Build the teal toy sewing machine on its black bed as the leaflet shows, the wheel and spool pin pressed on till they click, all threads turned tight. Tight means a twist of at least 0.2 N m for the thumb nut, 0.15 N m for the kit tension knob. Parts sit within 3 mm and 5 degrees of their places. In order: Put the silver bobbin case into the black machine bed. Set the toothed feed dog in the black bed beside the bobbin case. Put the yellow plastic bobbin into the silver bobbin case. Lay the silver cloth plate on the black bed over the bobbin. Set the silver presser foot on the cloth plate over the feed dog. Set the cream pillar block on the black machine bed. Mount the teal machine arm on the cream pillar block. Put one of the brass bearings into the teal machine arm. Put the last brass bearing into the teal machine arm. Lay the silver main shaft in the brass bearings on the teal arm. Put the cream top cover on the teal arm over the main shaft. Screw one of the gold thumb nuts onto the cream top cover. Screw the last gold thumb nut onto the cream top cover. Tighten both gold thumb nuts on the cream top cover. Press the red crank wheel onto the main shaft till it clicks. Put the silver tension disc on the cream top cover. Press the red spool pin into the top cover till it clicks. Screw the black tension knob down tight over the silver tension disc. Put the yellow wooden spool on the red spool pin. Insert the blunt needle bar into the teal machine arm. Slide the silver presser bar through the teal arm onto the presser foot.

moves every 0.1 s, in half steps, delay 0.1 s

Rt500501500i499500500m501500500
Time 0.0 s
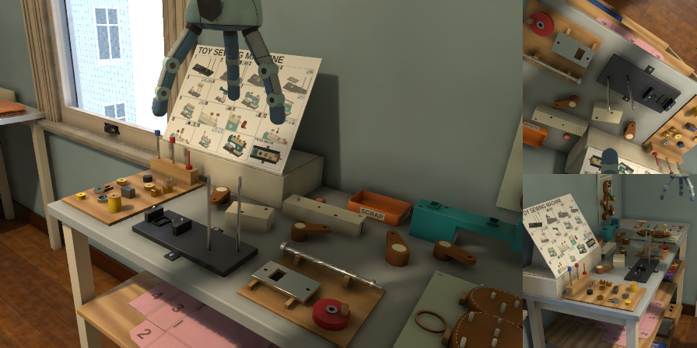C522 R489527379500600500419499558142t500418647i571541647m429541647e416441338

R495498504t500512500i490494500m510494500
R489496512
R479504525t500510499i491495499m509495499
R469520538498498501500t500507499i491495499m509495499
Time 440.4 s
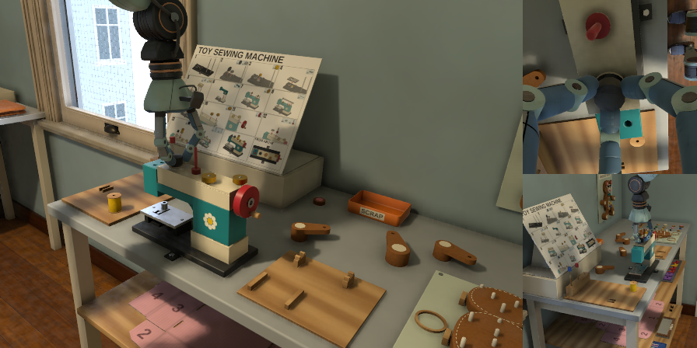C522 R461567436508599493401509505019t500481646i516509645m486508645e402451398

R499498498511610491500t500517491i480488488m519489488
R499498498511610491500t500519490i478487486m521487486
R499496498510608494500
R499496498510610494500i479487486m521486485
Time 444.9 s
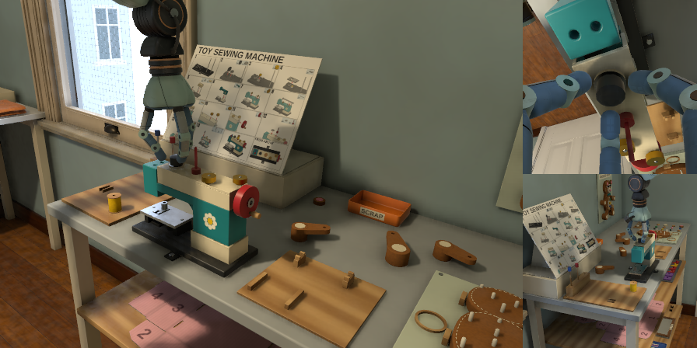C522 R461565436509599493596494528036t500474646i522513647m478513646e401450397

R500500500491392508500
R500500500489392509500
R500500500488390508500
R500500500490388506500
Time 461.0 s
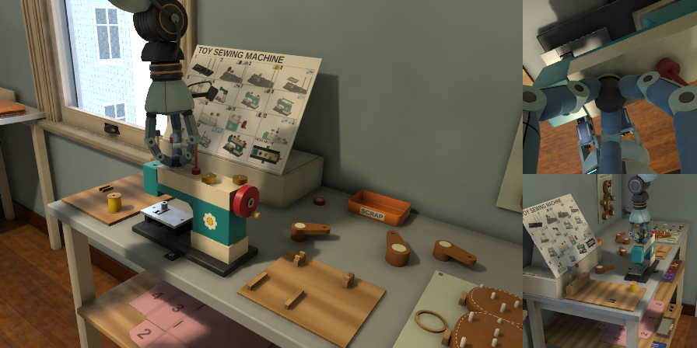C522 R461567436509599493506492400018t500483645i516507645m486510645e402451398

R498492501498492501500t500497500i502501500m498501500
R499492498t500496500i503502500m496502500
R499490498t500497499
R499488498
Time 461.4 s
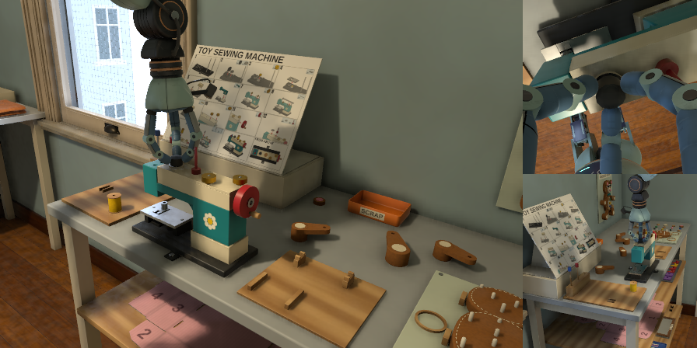C522 R461565436509599493511492401026t500479645i519508646m482512646e401450397

R500486500t500498500i502503500m497501500
R500484500t500497501
R500486500i502503501m497500501
R500488500t500498501m498500501
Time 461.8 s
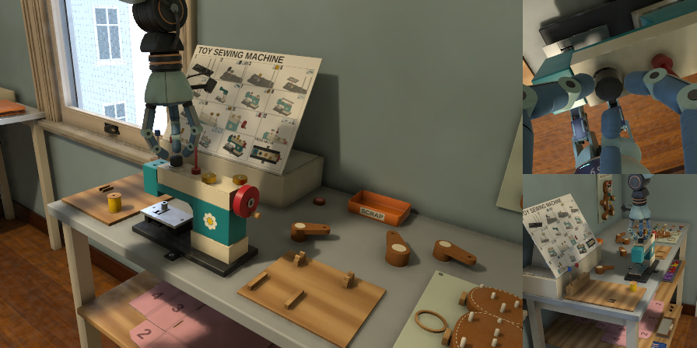C522 R461562436509599493510492401032t500476645i521511646m479513646e400449396

Rt500498501
Ri501501500
hold
hold
hold
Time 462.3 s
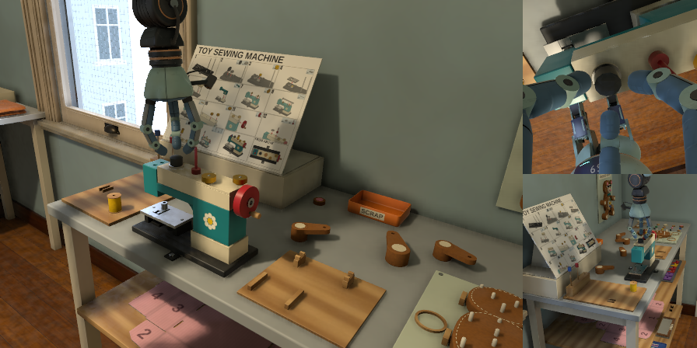C522 R461561436509599493510492401036t500474647i523513646m478513647e400449396

hold
R500502500
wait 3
R486492509501496502500t500497500i502502500m497501500
R469486516503494503500
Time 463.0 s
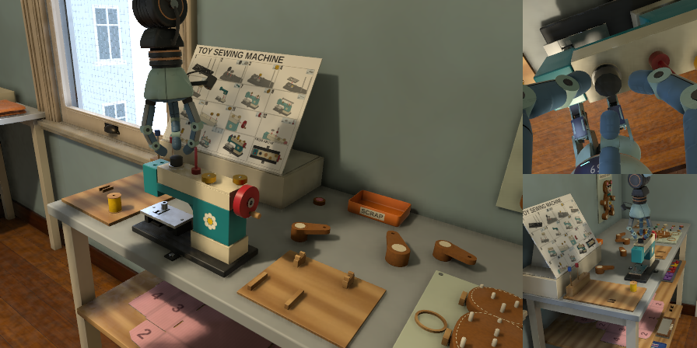C522 R461561436508599493511492401036t500474647i523513646m478513647e399449396

R444488529503490503500t500498500m498501500
R423496542504486505500
R411500549504486505500
R408500549504486505500
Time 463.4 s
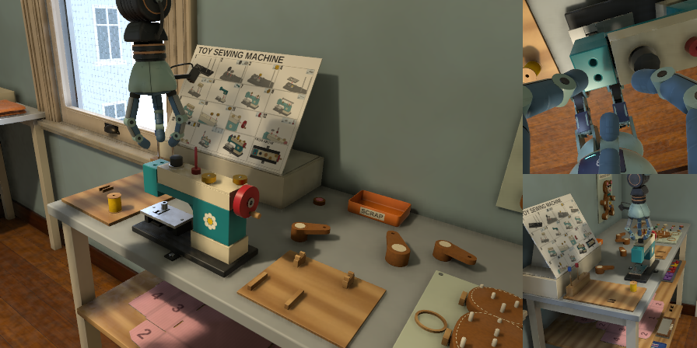C522 R447560443506600496519494402041t500471647i525514647m475514647e392446395

R409502548502484506500
R412506548504484507500
R423532542504484507500
R438558535504482507500
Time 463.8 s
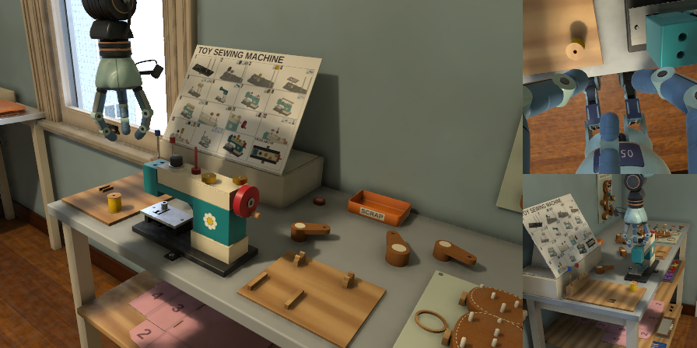C522 R428561453503600498531497405041t500471647i525515647m475514647e388446397

R461584522504486507500
R486596509504492505500
R498598501501496502500
R502592499
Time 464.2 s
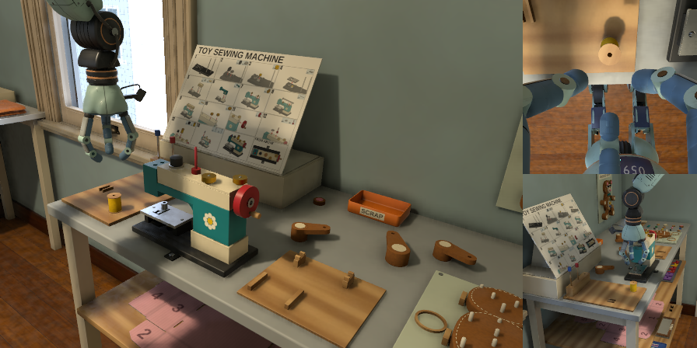C522 R421579457500600500539500408041t500471647i525515647m475514647e393453409

R500574500
R499552498
R499526498
hold
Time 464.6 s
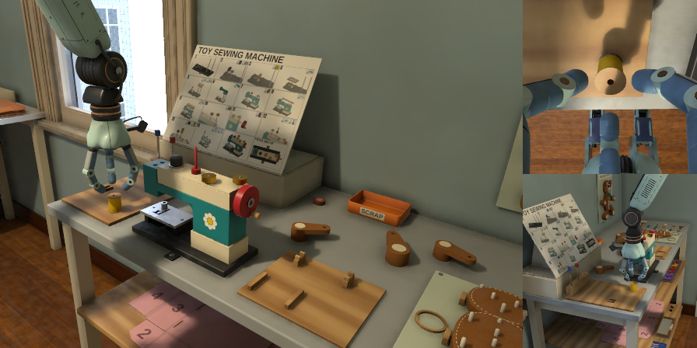C522 R421594457500600500539500408041t500471647i525515647m475514647e397459415

hold
hold
R502518499
R502538499
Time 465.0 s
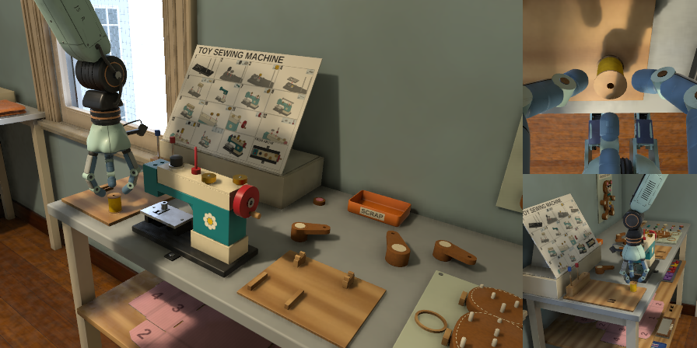C522 R421595457500600500539500408041t500471647i525515647m475514647e398459416

R503542500
R501532502
R500518500
hold
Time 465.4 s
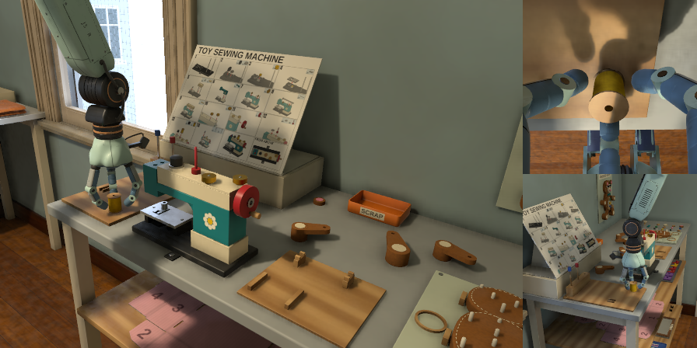C522 R421602457500600500539500408041t500471647i525515647m475514647e401463420

hold
R499500498
Rt500505500i496497500m504498500
hold
Rt500505500i496497500m504498500
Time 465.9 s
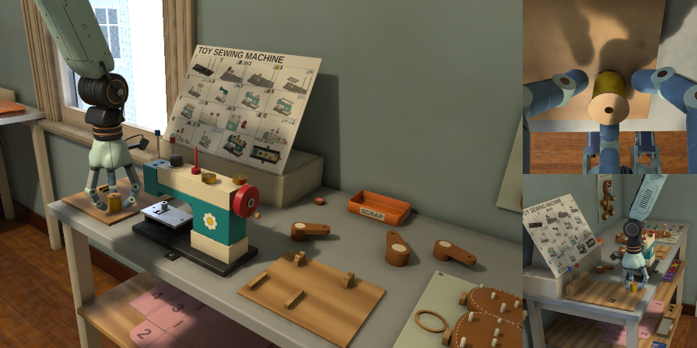C522 R421602457500600500539500408035t500475647i522513647m478513647e400463420

Rt500505500i496498500m504498500
Rt500505500i496498500m504498500
Rt500502499i497499499m503499499
Rt500505498i492496497m508496497
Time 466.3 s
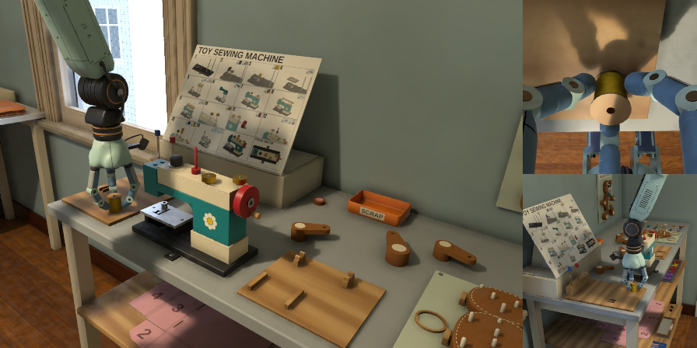C522 R421602457500600500539500408027t500479647i519511647m481511647e400463420

Rt500509496i488493494m512493494
Rt500510495i487492493m513492493
Rt500509496
Ri488494494
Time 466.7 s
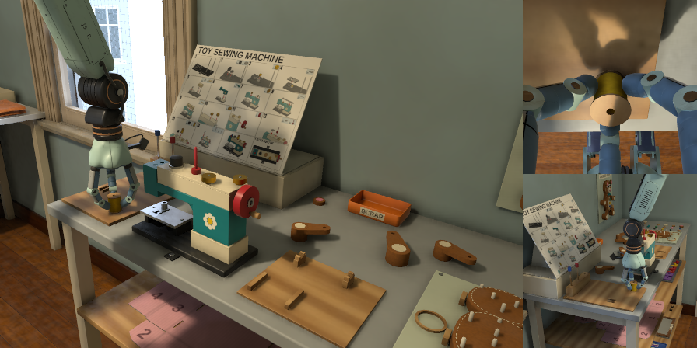C522 R421602457500600500539500408024t500481646i518510646m482510646e400463420

R500492500
R500484500
R500478500
R500476500
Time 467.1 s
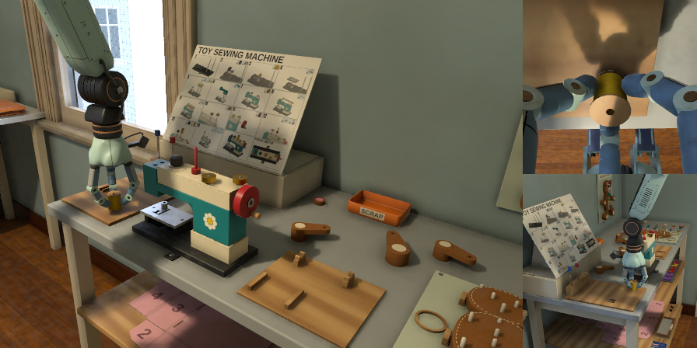C522 R421600457500600500539500408024t500480646i518510646m482510646e399462418

R500484500
hold
hold
hold
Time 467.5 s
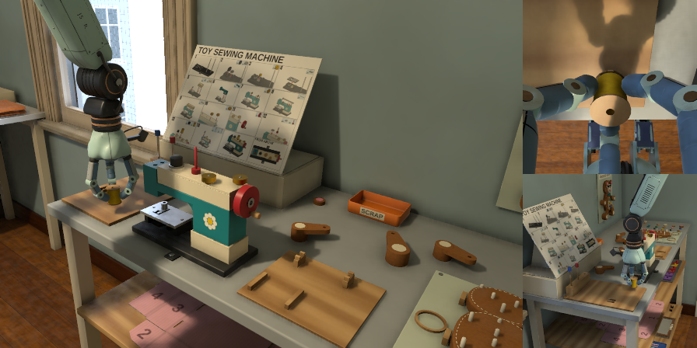C522 R421597457500600500539500408024t500480646i518510646m482510646e399460417

R500476500
R500448500
R498422501
R498402501
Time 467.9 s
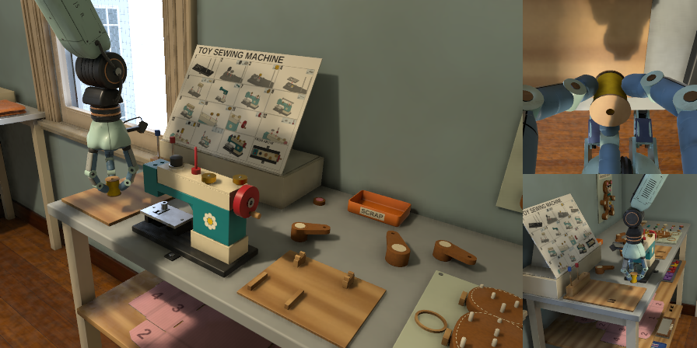C522 R421587457500600500539500408024t500480646i518510646m482510646e395455411

R500394500
R500394500498502501500
R503392500498506501500
R507396496498510501500
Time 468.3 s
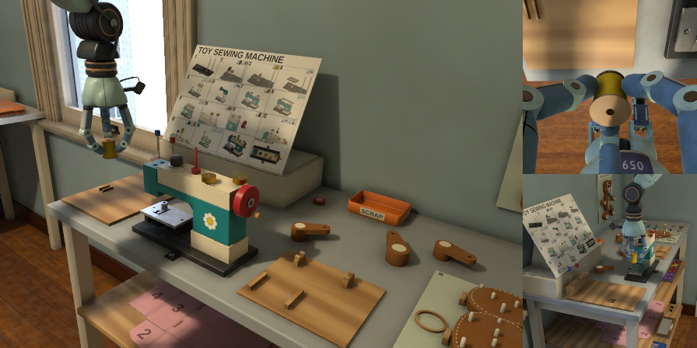C522 R421561457500600500537500407024t500480646i518510646m482510646e388446399

R533408483497518500500
R561432467497526500500
R582460454498528501500
R591482449498524501500
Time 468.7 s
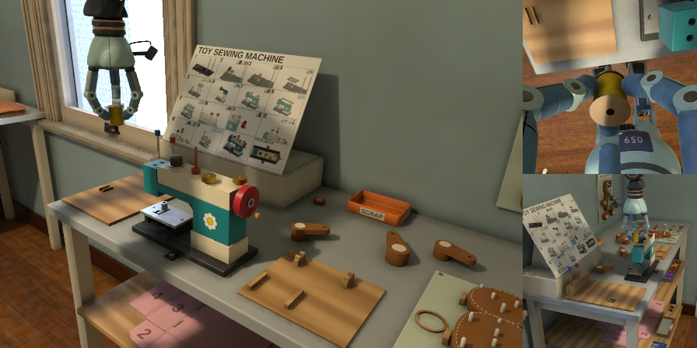C522 R432549451499600499522500402024t500480646i518510646m482510646e386443391

R597494447497522500500
R594500447499522498500
R594502447499522498500
R595500446499522498500
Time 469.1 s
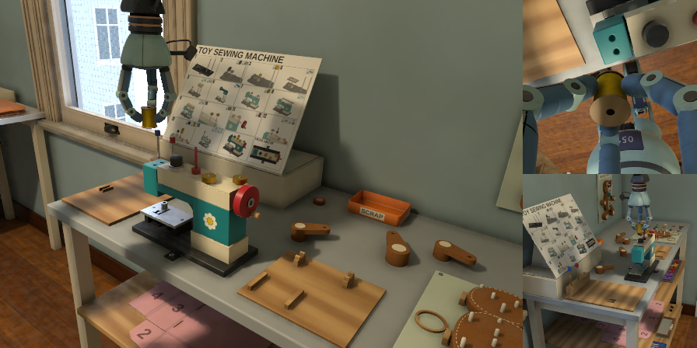C522 R453548439498600499505499400024t500481646i517508645m482510646e393445391

R594500447499520498500i488497495m514491493
R585504452499518498500
R560514465499516498500
R534520482502510499500
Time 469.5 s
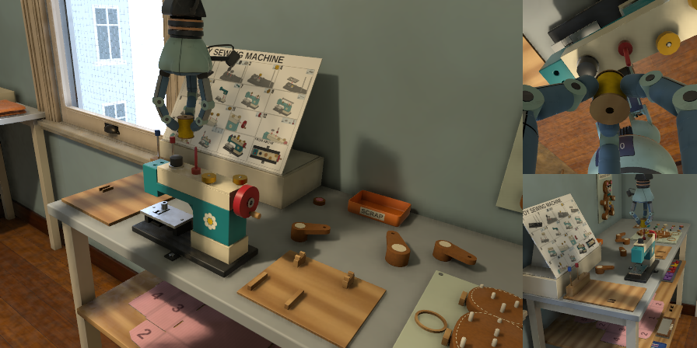C522 R470549429498600499491499400024t500481646i517509645m481510646e403449392

R515514493
R503506497499502498500
hold
hold
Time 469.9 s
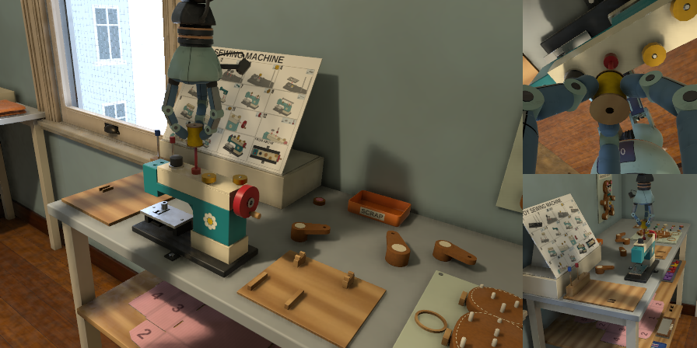C522 R472551428499600499488499401024t500481646i517509645m481510646e404450392

R500504500
R502508499i488498496m514491493
R502512499
R500514500
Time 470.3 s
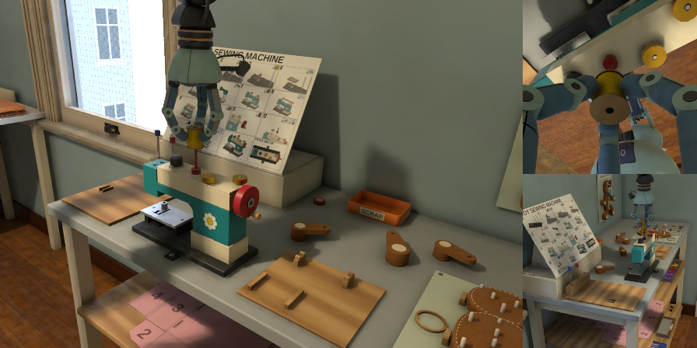C522 R473553428499600499488499401024t500481646i517509645m481510646e405450392

R500510500
R500504500
hold
hold
R500512500t500505498i493500498m510494495
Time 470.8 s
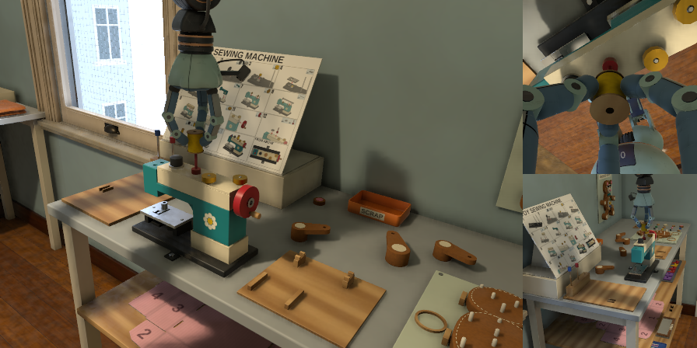C522 R473554428499600499488499401024t500481646i516509646m481510646e405450393

R500524500
R500530500m512493494
R500528500
R500526500
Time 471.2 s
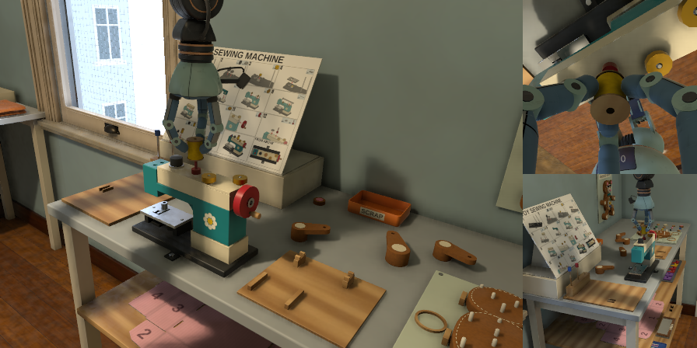C522 R473559428499600499488499401024t500481646i517510646m480510646e407452394

R500524500
R500514500
hold
hold
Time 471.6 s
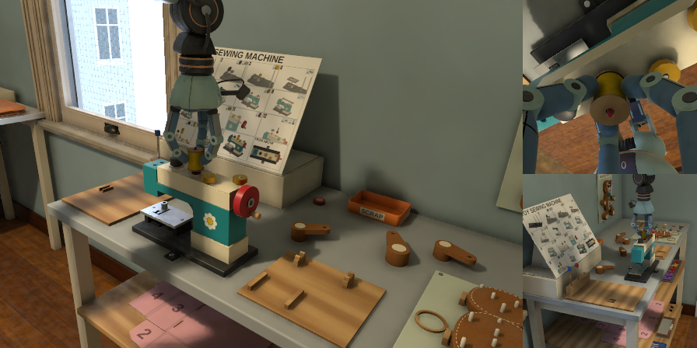C522 R473563428499600499488499401024t500481646i517510646m481510646e409453394

Rt500504498i494499497m511495495
Rt500501499i498499499m504498498
Rt500499500i501501500m499500500
Rt500497500i503502500m497501500
Rt500495500i504503500m496502500
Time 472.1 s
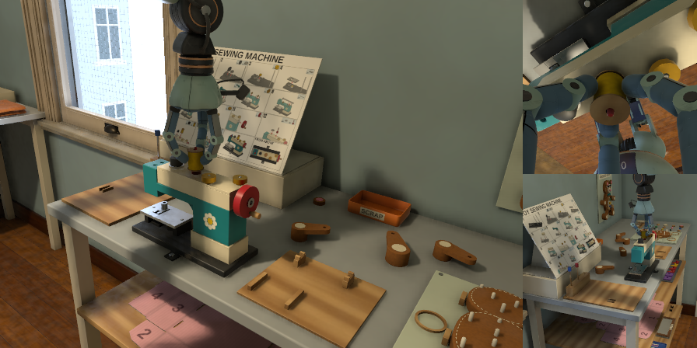C522 R473563428499600499488499401027t500479646i518510646m479511646e409453394

Rt500492500i507504500m494504500
Rt500494501m497503501
Ri504502501
R500498500m500501500
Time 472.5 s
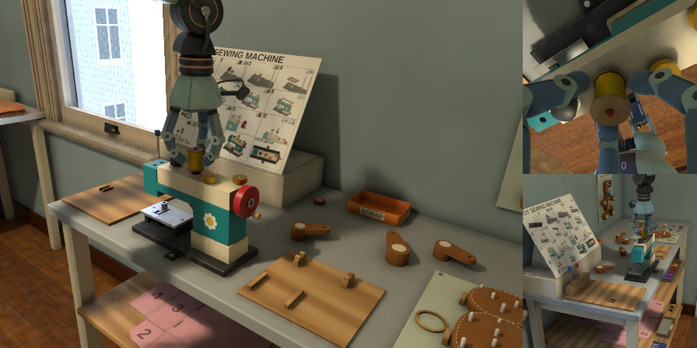C522 R473563428499600499488499401041t500472646i524514646m475514647e409453394

R500486500
R500472500
R500464500
R500464500
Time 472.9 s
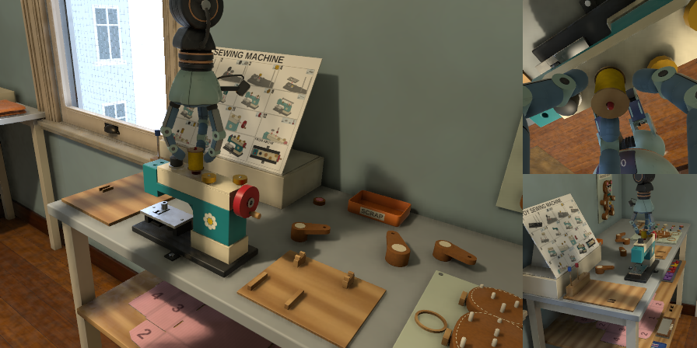C522 R473559428499600499488499401042t500471647i525515647m475515646e407451393

R500476500
hold
hold
hold
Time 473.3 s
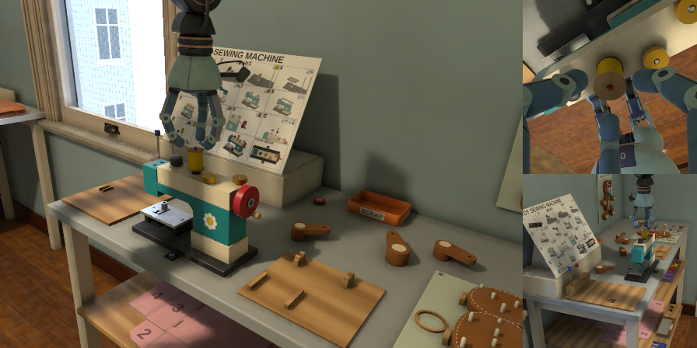C522 R472555428499600499488499401042t500471647i525515647m475515646e406451393

R496486511500488500500t500505500i495497500m504498500
R491474526500474500500
R481488552500464500500t500505500i495497500m504498500
R473508580501458502500t500505500i495497500m504498500
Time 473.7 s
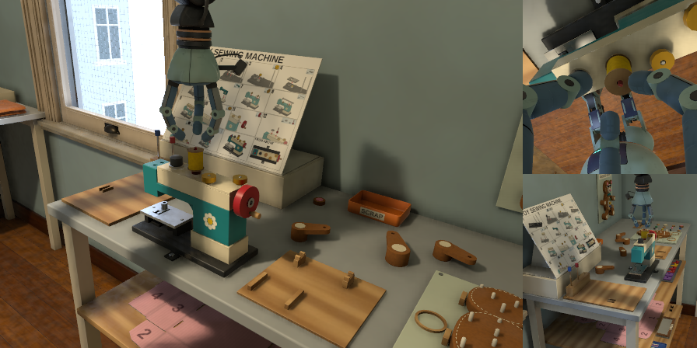C522 R470552434499600499505499400033t500476646i521512647m478513646e404450394

R469520594500454503500m504498500
R468522595500454500500t500502499i497498498m502498499
R468522592500454500500t500505498i492495496m507496497
R467522594501452502500t500500501i500499500m501499500
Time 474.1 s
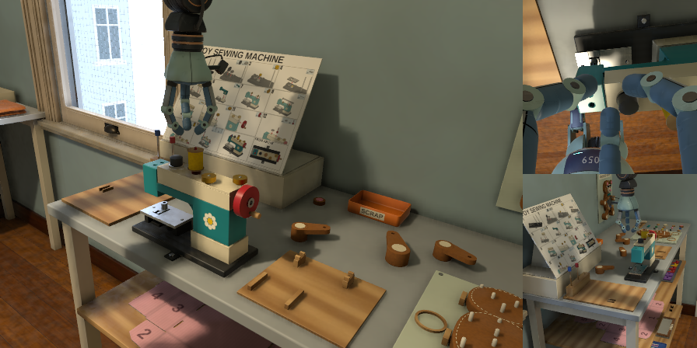C522 R464556454499600498539498408022t500481646i516509645m482510645e406455404

R468522592501452502500t500499501i502501501
R468520592503454500500
R468520595503454500500
R468522595503454500500i501501501
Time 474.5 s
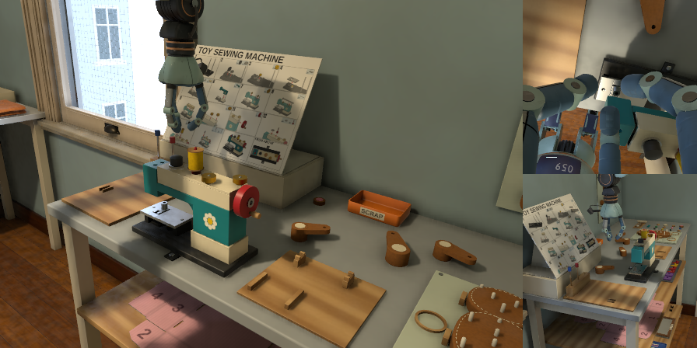C522 R457561475499600498569499427024t500480647i517510646m483510646e407462415

R468522595501452502500
R466522597501452502500
R465522595502452499500
R467522594502454499500
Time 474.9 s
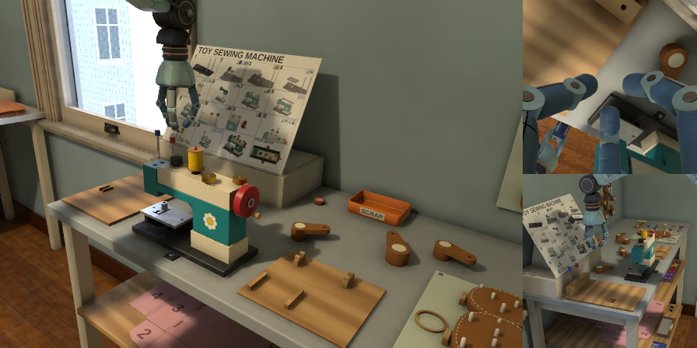C522 R449565495500600498590500456025t500480647i518510647m483510646e406473427

R470524588503456500500
R473530580503456500500
R483534551502466499500
R493536519500480500500
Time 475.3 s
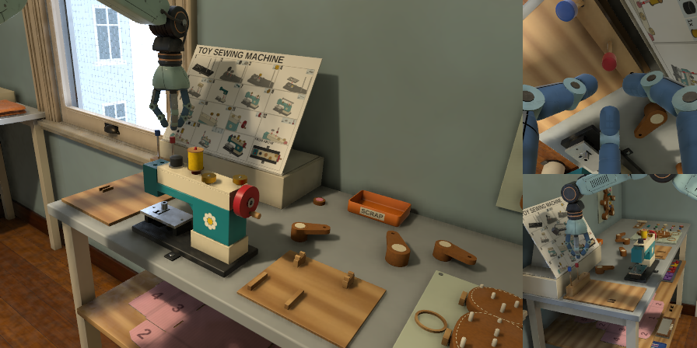C522 R444572511500600498599499485025t500480647i518510647m483510646e405486437

R498524504501490502500
hold
hold
R500500500
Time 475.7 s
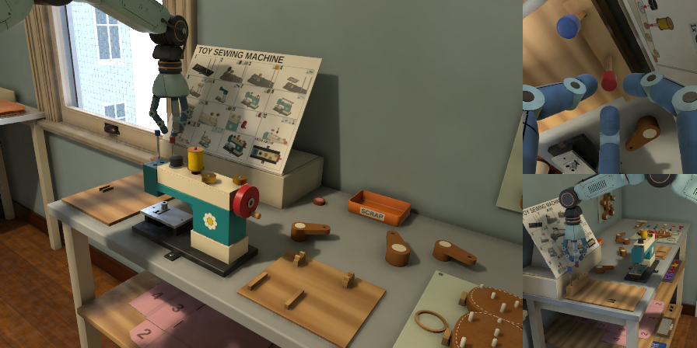C522 R444575512500600499599500490025t500480647i518510647m483510646e406487438

R500502500
R500512500
R499520498
R499522498
R500518500
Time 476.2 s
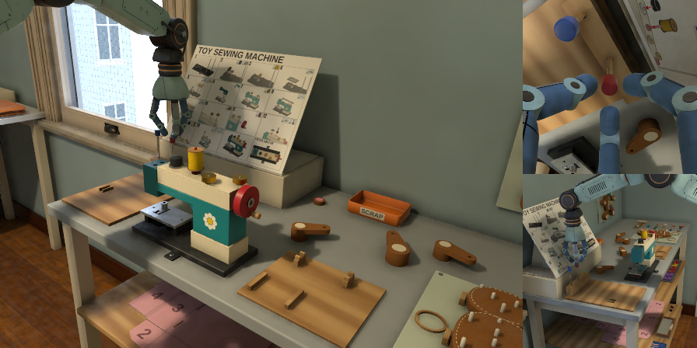C522 R443578512500600499599500490025t500480647i518510647m483510646e406489439

R500512500
hold
hold
hold
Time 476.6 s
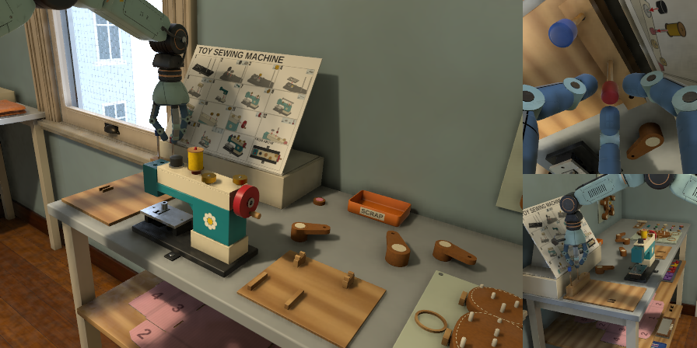C522 R443580512500600499599500490025t500480647i518510647m483510646e406489439

Rt500505500i495497500m504498501
hold
Rt500505500i495497500m504498500
Rt500505500i495497500m505497500
Rt500503499i495497498m505497498
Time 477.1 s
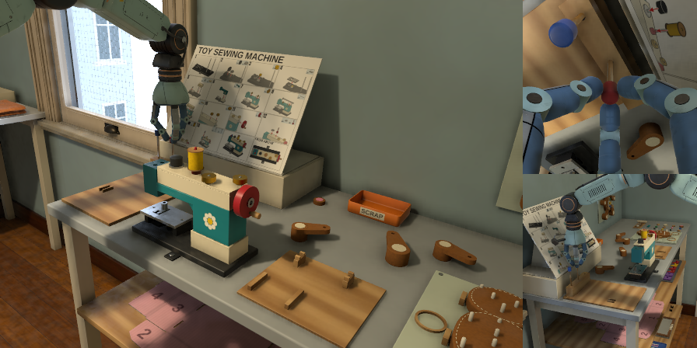C522 R443580512500600499599500490014t500486647i513507647m487508647e406489439

Rt500507497i491495495m510494495
Rt500510494i486492491m514492491
hold
hold
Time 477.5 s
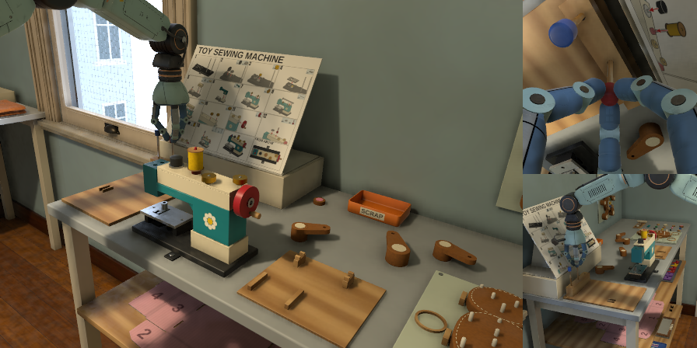C522 R443580512500600499599500490010t500487646i511506646m488506646e406489439

Ri488493493
R500494500m513493493
R500486500
R500474500
R500460500
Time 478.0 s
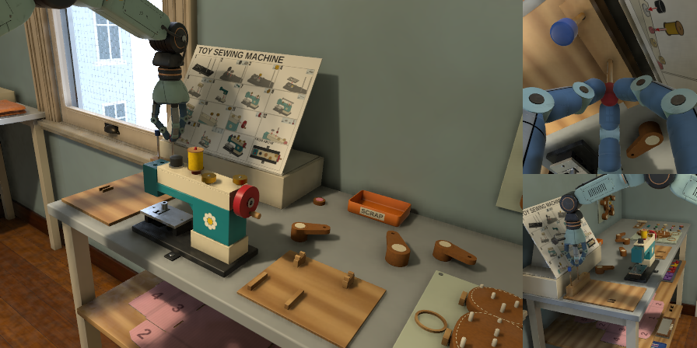C522 R443578512500600499599500490010t500487646i511506646m488506646e406488438

R498454501
R500458500
R500470500
R500484500
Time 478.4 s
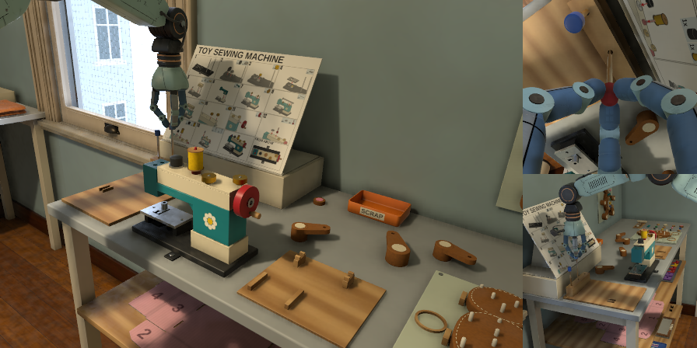C522 R443569512500600499599500490010t500487646i511506646m488506646e405485437

hold
hold
R500480497500504500500
R501456489500508500500
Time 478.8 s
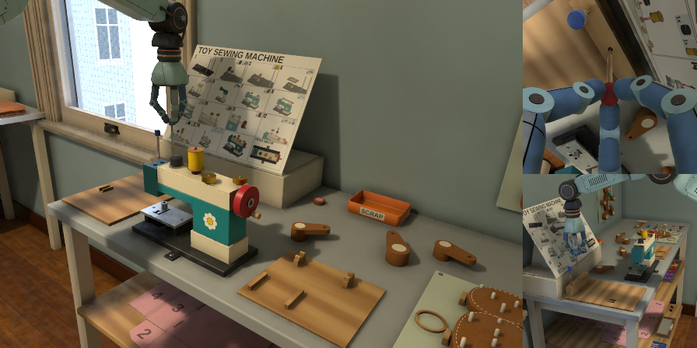C522 R443567512500600499599500489010t500487646i511506646m488506646e405484437

R503442463500510500500
R505442438500512500500
R508448417500514500500
R509460406498514501500
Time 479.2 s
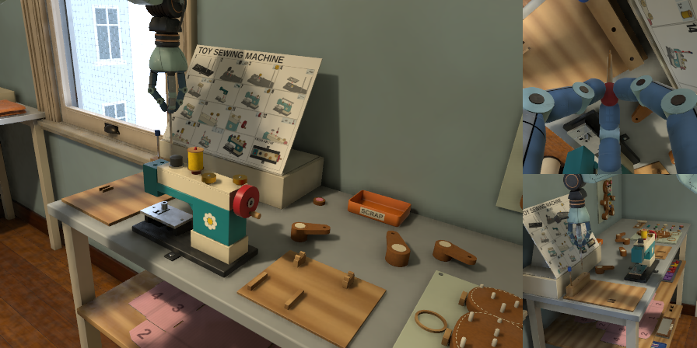C522 R444555502500600500598500481010t500487646i511506646m488506646e403471427

R508464401498514501500
R507466403498514501500
R508466401498516501500
R508466404498514501500
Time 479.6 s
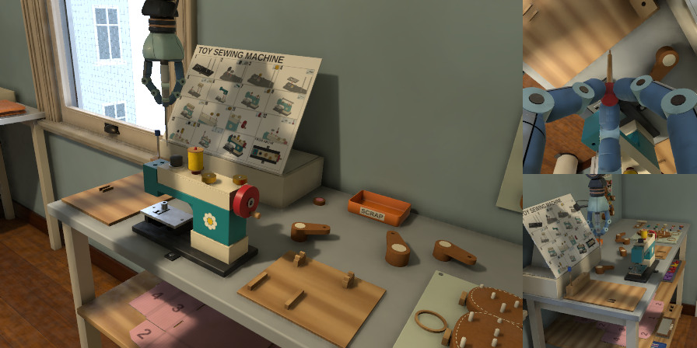C522 R446548481499600500596501471010t500487646i511506646m488506646e399457411

R508466404498514501500
R510466403500514500500
R508466401500514500500
R508470404497514500500
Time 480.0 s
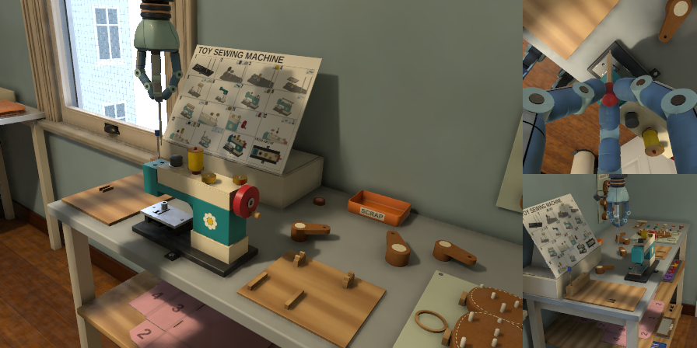C522 R448540460499600501592501461010t500487646i511506646m488506646e393447396

R508486410497516500500
R507504421498516501500
R505522454498512501500
R503534482498508501500
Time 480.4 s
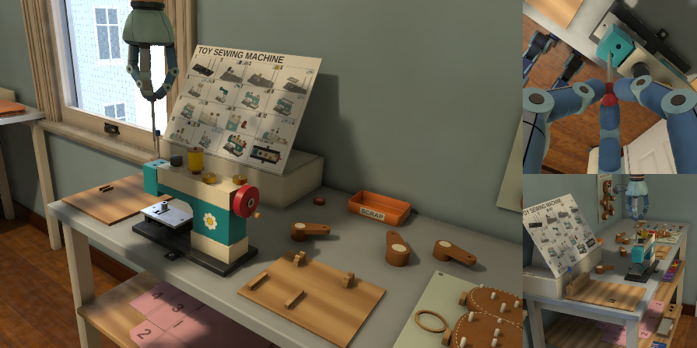C522 R449539442499600501587501450010t500487646i511506646m488506646e389443389

R500526497
hold
R500500500
hold
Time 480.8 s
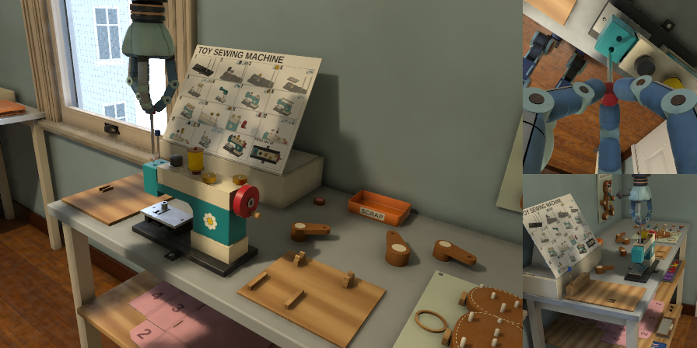C522 R449543441498600500585502448010t500487646i511506646m488506646e390444389

hold
R503502500
R504504502
hold
